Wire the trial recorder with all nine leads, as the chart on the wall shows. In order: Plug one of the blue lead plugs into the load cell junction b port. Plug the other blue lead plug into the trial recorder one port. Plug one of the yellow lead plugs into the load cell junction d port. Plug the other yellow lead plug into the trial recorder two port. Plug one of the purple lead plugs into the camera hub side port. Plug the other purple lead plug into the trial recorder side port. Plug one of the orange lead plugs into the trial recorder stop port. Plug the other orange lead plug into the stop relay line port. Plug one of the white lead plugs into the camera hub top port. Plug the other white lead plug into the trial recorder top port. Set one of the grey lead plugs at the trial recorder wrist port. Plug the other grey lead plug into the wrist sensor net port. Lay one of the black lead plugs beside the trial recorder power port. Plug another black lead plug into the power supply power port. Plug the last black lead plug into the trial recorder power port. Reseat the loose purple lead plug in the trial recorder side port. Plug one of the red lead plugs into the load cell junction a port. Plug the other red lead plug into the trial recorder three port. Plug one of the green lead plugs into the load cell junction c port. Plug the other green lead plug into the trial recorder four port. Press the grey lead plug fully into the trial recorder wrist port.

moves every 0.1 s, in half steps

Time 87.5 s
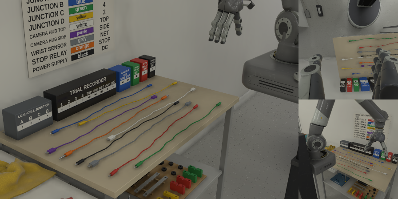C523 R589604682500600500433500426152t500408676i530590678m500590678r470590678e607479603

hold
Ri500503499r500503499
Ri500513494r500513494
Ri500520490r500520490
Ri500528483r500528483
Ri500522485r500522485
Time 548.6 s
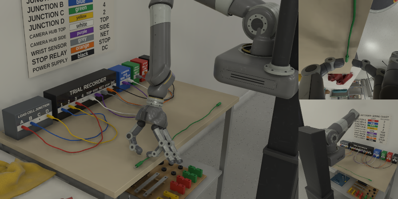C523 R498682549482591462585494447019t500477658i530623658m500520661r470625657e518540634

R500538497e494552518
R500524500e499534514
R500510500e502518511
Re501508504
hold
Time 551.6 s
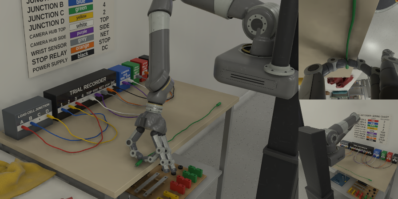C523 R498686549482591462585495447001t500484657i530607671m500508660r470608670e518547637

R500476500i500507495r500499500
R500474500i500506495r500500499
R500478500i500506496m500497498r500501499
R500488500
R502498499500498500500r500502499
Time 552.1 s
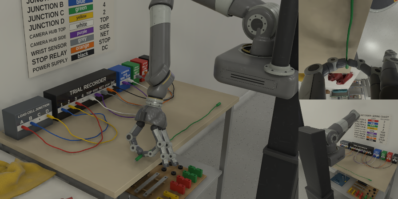C523 R498681549482591462585495447000t500484658i530612667m500507661r470607669e519540636

R500500500
hold
R501500502
hold
hold
hold
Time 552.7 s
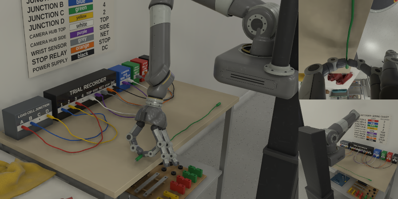C523 R498681549482591462585495448000t500484658i530613667m500507661r470609669e519540635

R494488502500504500500t500503498m500494496r500499501
R485476507500512500500t500504498i500499501r500494504
R469470516500526500500t500505498i500497502m500492496r500492505
R450470522500542500500i500497502m500492495r500492504
R434474531502552499500t500506497i500497502m500490494r500494503
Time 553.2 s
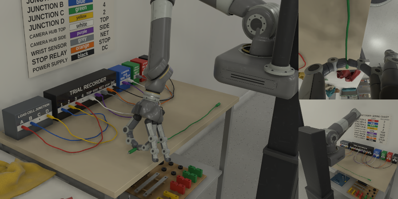C523 R491675552475591466573495432000t500484658i530610669m500507661r470602673e522537638

R427480534502554499500t500507496i500496502m500489493r500495502
R422484535500554500500t500508496i500496502m500487492r500496502
R419486538501554502500t500509495i500496502m500486491r500496502
R416490541503554500500t500510494i500494503m500484490
R413494541502554499500i500494503
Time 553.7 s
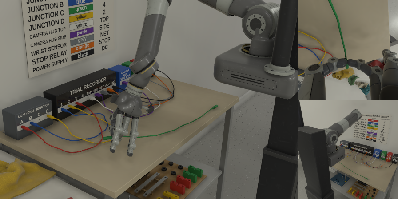C523 R469671563463591484529495405000t500484658i530604672m500507661r470595676e522539639

R412496542500554500500i500494503
R409496544501554502500i500494503
R407498546503554500500
R407500546502552499500
R407502546500550500500i500497501e474532473
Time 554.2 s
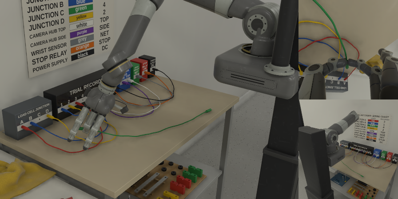C523 R443670575461592504478495402000t500484658i530596676m500507661r470595676e516544633

R407506549500548500500e472538471
R406508550500544500500e470544465
R409510547503540500500e472544461
R419512544501528502500e474544464
R429512540501518502500e482542473
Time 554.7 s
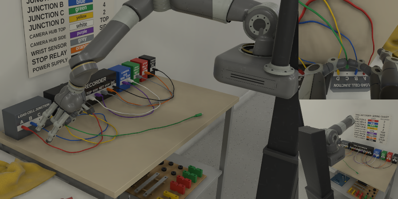C523 R421672587466592518444496417000t500484658i530594677m500507661r470595676e509555624

R442512534
R454512526
R467512520
R479508515
R489504509t500509495m500486491
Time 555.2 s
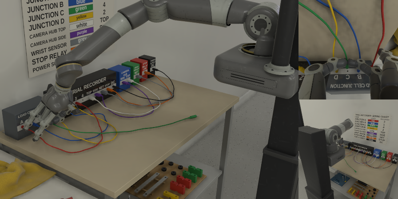C523 R407676595467592521440496420000t500484658i530594677m500507661r470595676e507564620

Rt500507496m500488493r500499500
R500500500t500508496m500487492
Rt500509495m500485491r500499500
Rt500507496m500488493
hold
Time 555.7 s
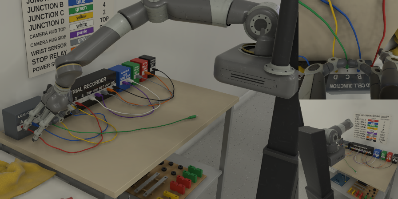C523 R407676595466592521440496420000t500484658i530594677m500507661r470595676e507564620

Rt500508496
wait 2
R495500504500502500500
R490500506
R487500506497502500500m500487492
R487498506t500509495m500485491
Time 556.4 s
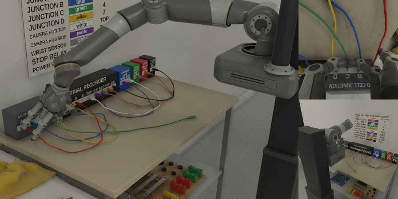C523 R405676596467592521439496421000t500484659i530594677m500507661r470595676e506565619

R494498505500500500500t500506497m500490494
Rm500491495
R500500500
hold
hold
hold
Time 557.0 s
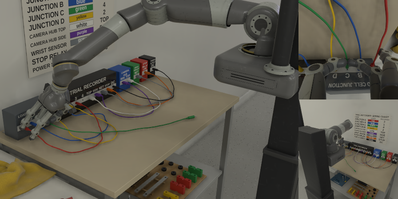C523 R404676597467592520439495421000t500485659i530594677m500507662r470595676e506566619

hold
R498498501
R497498503
R496500501
R497500500
R497500503
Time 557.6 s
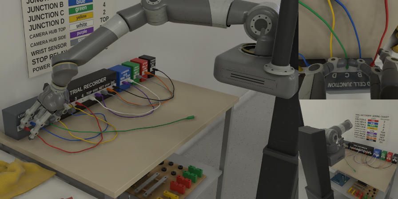C523 R403676597467592520439495421000t500485659i530594677m500507662r470595676e506566618

R494500505
R494500505500498500500
R492500507500494500500m500490494
R492500509500490500500t500507496m500489493
R492498509500490500500t500508496m500487492
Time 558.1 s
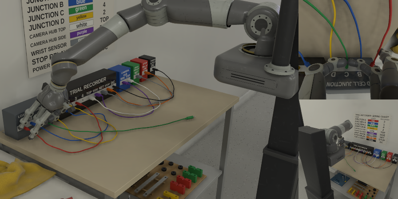C523 R402676598466592519442496418000t500485659i530594677m500507662r470595676e506567618

R494500505500494500500t500509495m500486491
Rt500510494m500484490
Rm500483489
hold
R495498504500498503500t500512493i500501499m500480487r500501500
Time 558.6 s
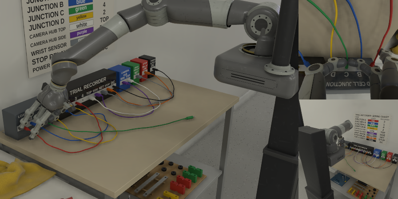C523 R402676598466592518444496417000t500485659i530594677m500507662r470595676e506567619

R492498507501496502500t500516490i500502499m500474481
R489498509500494500500t500517489i500501500m500473480
R488498510r500499500
R485498513
R482496513
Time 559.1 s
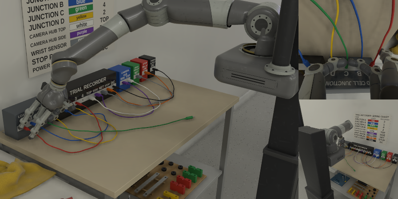C523 R401676599465592517446495416000t500485659i530595676m500507662r470595676e506567619

R482496513
R484496512501498502500
R481496514
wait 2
R479496515
R478496517
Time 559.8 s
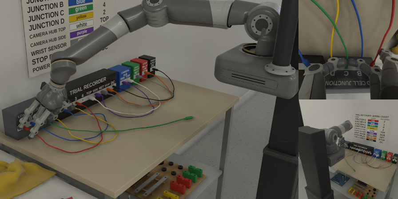C523 R401676599466592517446496416000t500485659i530595676m500507662r470595676e506568619

hold
hold
R489498509e502504509
R500498500
R502500499
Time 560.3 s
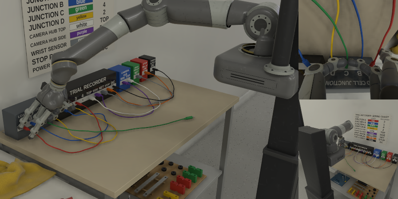C523 R401676599465592518446496416000t500485659i530595676m500507662r470595676e507567620

R502498499
R502498499
hold
hold
R502500499
hold
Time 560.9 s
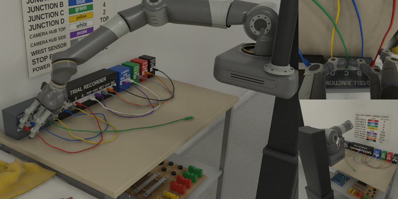C523 R401676599465592517447496416000t500485659i530595676m500507662r470595676e507567620

hold
R500500500t500516490i500502499m500475481r500503499
R498500501t500508494i500514492m500488489r500514493
Rt500499498i500522487m500504496r500518490
Rt500496500i500521486m500510498r500522486
Rt500495500i500516489m500511499r500518487
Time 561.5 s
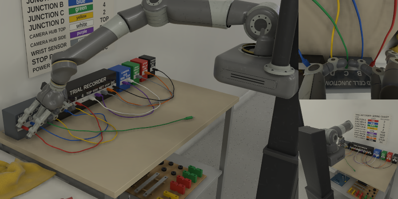C523 R401676599465592517447496415002t500484658i530614665m500510659r470612666e507568620

Rt500495500i500510492m500508501
Rt500496500i500506495m500503500r500506495
hold
R500500500m500499500
hold
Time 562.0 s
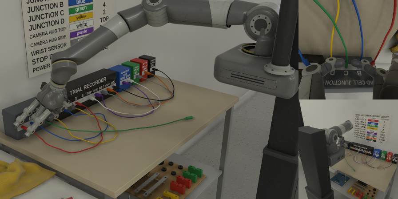C523 R400676599465592517447496415014t500480657i530624657m500517660r470625657e507567620

R504494499
R512480495
R533470495500508500500t500497500m500504500
R564464500500522500500t500498500
R587468509500534500500e523438536
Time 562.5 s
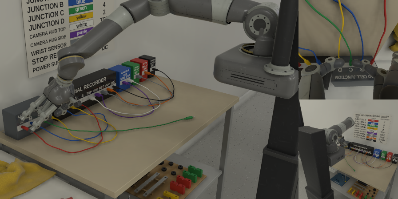C523 R411669599466592521438495422019t500477658i530624657m500520660r470625657e509558624

R599478520500542500500
R603488524500544500500
R606494528500544497500
R606496528500544497500e525464526
R606498530502544499500e525474529
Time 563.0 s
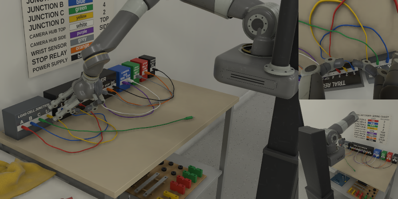C523 R439666606476592532412494453020t500477658i530624657m500521660r470625657e516545633

R606500530502542499500
R606500530500542497500
R606502530500542497500
R604504532500542497500
R604506532502542496500e527494532
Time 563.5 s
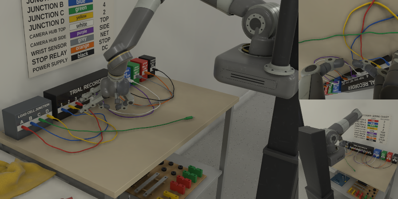C523 R465667614489592539401494486020t500477658i530624657m500521660r470625657e524538641

R604506532502542496500
R604506532502542499500
R604506532502540499500
R604508532500540497500e540500540
R603508533500542497500e544506544
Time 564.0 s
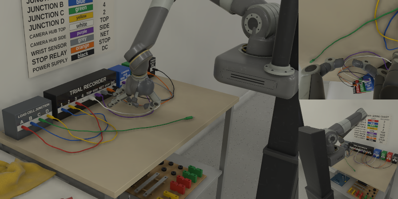C523 R494668623505591541403494525020t500477658i530624657m500521660r470625657e534536651

R603510533500542497500e547504542
R603512533500540497500e549506542
R603512533502540499500e554510544
R603514533502542499500
R601518531500542497500
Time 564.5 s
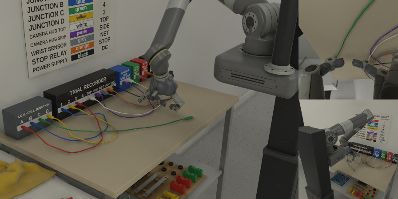C523 R526672633522591535423495563020t500477658i530624657m500521660r470625657e549538664

R594520530500540497500
R576522524500532497500
R550522515500518500500
R526516509e518514511
Re507510505
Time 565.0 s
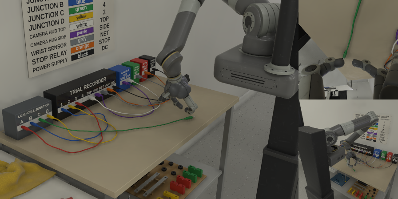C523 R541677638529591530437495577020t500477658i530624657m500521660r470625657e560541671

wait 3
R500500500
hold
hold
R500504500500506500500
R502512499502510499500
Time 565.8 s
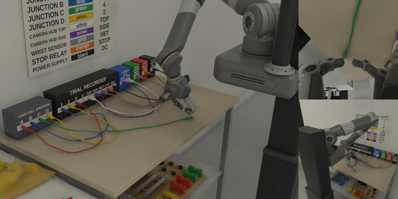C523 R541678638530591529439495579020t500477658i530624657m500521660r470625657e560542671

R503520500502518499500
R502528499500524500500
R504536499500520500500
R503538500500514500500
R500530500
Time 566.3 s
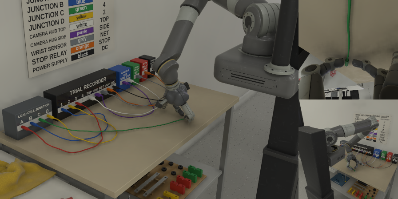C523 R542686638535590524453495588020t500477658i530624657m500521660r470625657e560551673

R499520498
hold
R500504500
hold
Rt500499502
hold
Ri500499501
Rt500498502
hold
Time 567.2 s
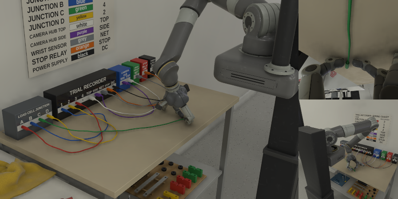C523 R542688637535590524453495588019t500478657i530625656m500521660r470625657e559553673

Rt500498502i500498502
Rt500498503
Rt500502502i500499501m500496500
Rt500504501m500495500
hold
Rt500504500m500495500
Rm500495500
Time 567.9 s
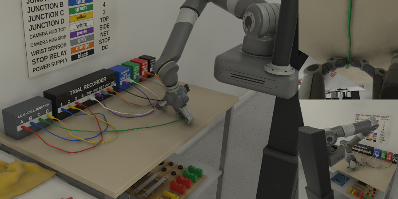C523 R542688637535591524453495588009t500482657i530625656m500515660r470625657e559553673

Rt500503500m500495500
Rt500503501m500495500
Rt500503501m500495500
Rt500503501m500495500
Rt500503501
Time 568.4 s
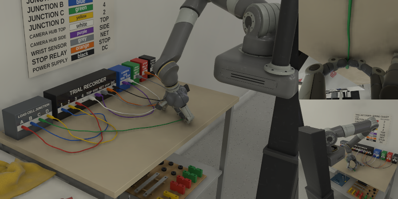C523 R542688637535590524453495588001t500485657i530625656m500509661r470625657e559553673

Rt500501500m500497498r500499501
Rt500503499i500496504m500494497r500495504
Rt500504498i500493506m500492495r500493506
R501500502i500493506r500493506
R501496502i500493506r500492506
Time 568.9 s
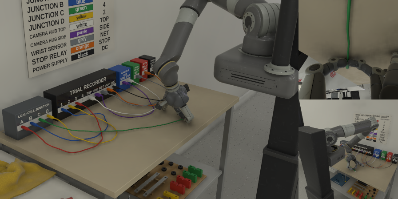C523 R541687637535591525452494588000t500485658i530623658m500509661r470618663e559552673

R503494500i500493506r500492506
R503490500i500492506r500492506
R500482500i500492506r500492505e510488502
R500476500t500503498i500492506m500493496r500492505e513486502
R500476500t500502499i500492505m500495498r500495503
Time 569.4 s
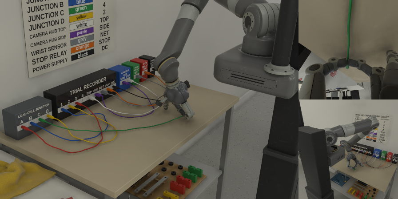C523 R542683637535590525452495588000t500485658i530613666m500509661r470606671e561550673

R500480500i500493504m500496498
R500488500i500497502r500501499
Ri500499500r500502498
Ri500501499r500503497
hold
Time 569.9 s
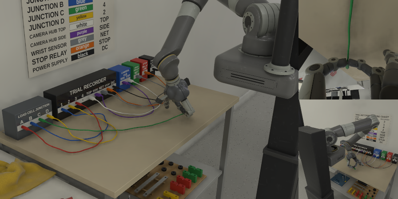C523 R542681637535590525452495588000t500485658i530607669m500509661r470606670e562547673

Ri500502499r500503498
hold
hold
R493488501500496500500i500499501m500495497r500500501
R484476500500490500500i500497502r500497502
R470472499499474498500i500496502r500496503
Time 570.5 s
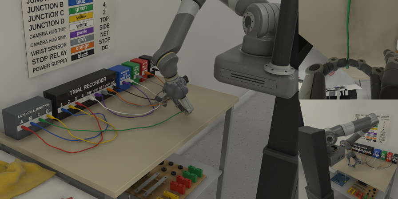C523 R540678638534590526449495586000t500485658i530608669m500509661r470609669e561545672

R455474500497456500500i500496502r500495503
R441476499498448501500t500503498i500496502m500494496r500496502
R433480499498446501500i500495503m500493496r500495502e465472472
R429484501500446500500t500504498i500494503r500494503e466478473
R428488502500444500500t500505497i500494503m500492495r500494503
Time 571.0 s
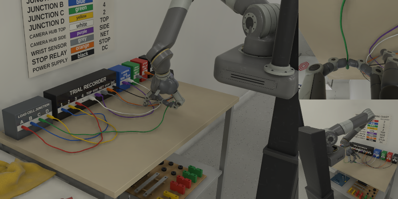C523 R522672638517591538413496549000t500485658i530600674m500509661r470600674e552536665

R425490502497444500500i500495502m500491494
R423492500497446500500t500506497i500496502m500490494r500496502
R422494501498446501500
R419496504498446501500
R418496503499446498500e488494489
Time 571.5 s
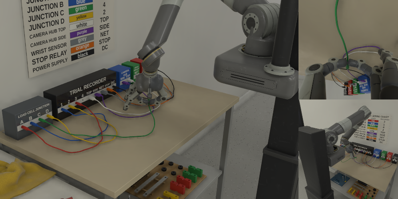C523 R499670638497592540400498498000t500485658i530595676m500509661r470595676e545531658

R416496504500444500500
R415498505498444501500
R412500505497446500500
R409502508499446498500
R406506510500446500500
